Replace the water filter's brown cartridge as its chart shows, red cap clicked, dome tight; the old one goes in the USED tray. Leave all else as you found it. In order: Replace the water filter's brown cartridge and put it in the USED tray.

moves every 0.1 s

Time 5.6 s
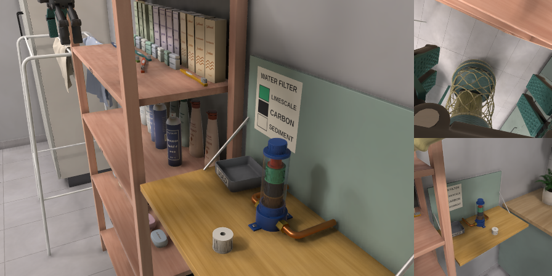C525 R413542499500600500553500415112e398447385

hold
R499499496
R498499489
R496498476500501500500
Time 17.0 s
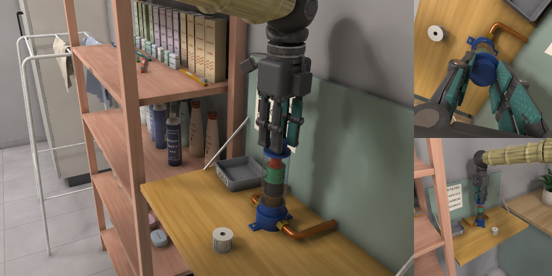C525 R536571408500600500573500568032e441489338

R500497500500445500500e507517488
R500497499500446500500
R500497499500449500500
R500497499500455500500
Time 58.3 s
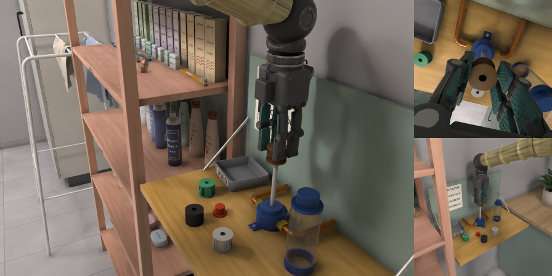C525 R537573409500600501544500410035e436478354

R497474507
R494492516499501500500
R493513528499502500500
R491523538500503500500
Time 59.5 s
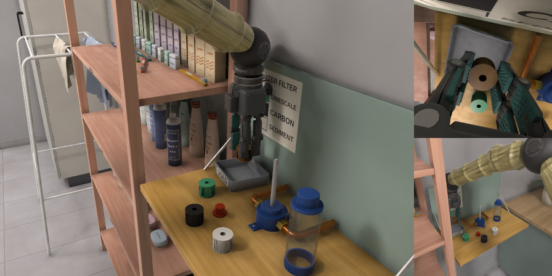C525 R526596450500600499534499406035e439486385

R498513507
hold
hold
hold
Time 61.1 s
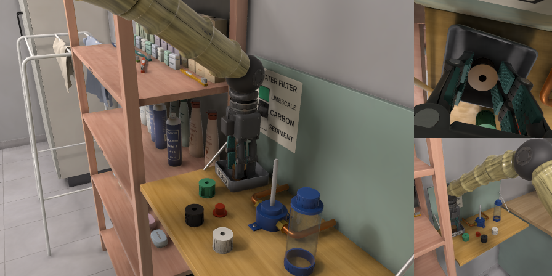C525 R525610452500600500533500406038e442492389

hold
R499497500
R499491500
R500485500
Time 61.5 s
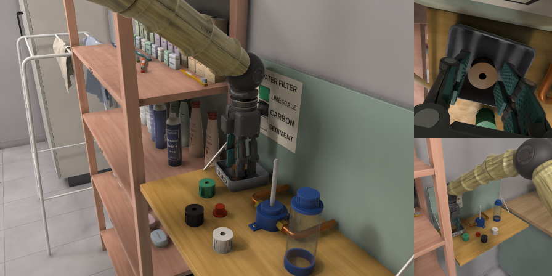C525 R525608452500600500533500406046e442491389

R500478499e496490494
R498474497500500500512e495487491
R496476486e493484484
R494482473500499500500e493482477
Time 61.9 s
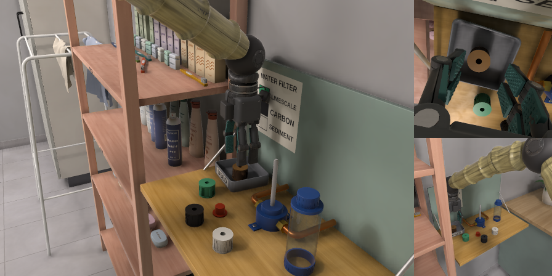C525 R524599448500600500533500406058e439486385

R492488460500498500500e493481467
R490492453500498500500e492481462
R489496449499498500500e492483460
R489498448499497500500
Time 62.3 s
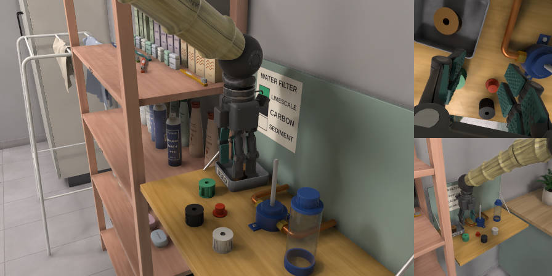C525 R519596428501600500537500407058e435477369

R489500449500497500500
R489502449500498501500
R490504448499498501500
R490507450499497500500
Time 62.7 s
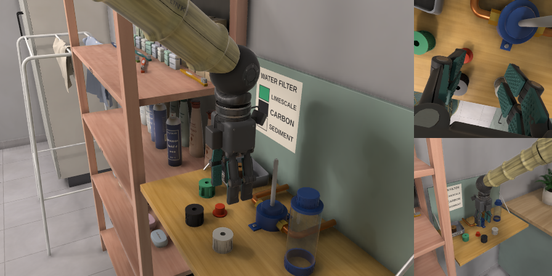C525 R514598406500600500540500408058e432473352

R490509455499497500500
R491511461e496501470
R494512474499498500500e499504479
R497512486500498500500e501504490
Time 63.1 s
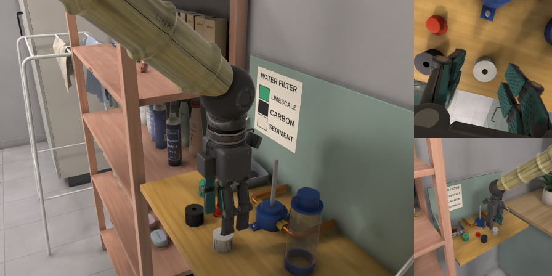C525 R511602392500600500543500410058e429473339

R499507495
hold
hold
hold
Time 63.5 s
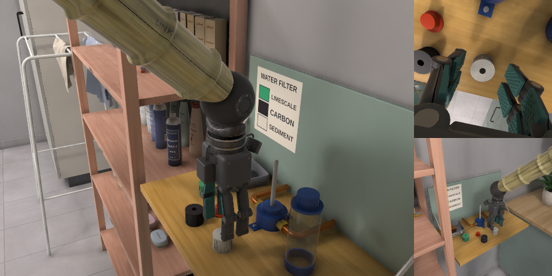C525 R511604391500600500544500410058e430473339

R498504500
R497509499
R497514499
R497515500
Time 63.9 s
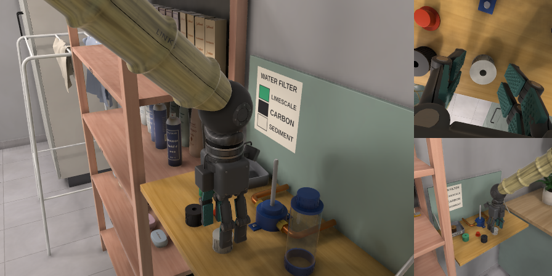C525 R510608390500600500544500410058e431474339

R498513500
R499508501500500500487
R499504501
R499502500
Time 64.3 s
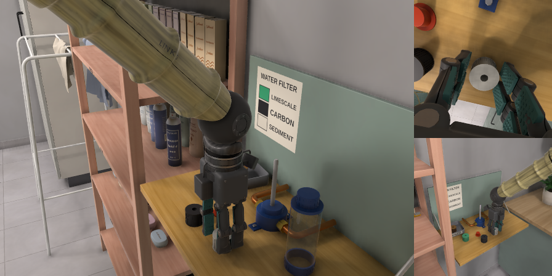C525 R510612390500600500544500410045e432476341

hold
hold
R500499501500500500460
R500499501500500500460
